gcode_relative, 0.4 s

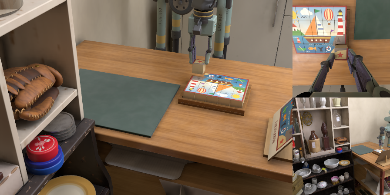R 575 152 105, 0 0 -100, -2 -100 0, 37. Base. Camera 1742 383 657, -80 -30 -52, -34 94 -1

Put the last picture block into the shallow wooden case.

G91 G1 X0.7 Y0.0 Z-24.9 A1.3 B0.0 C0.5 S32.3
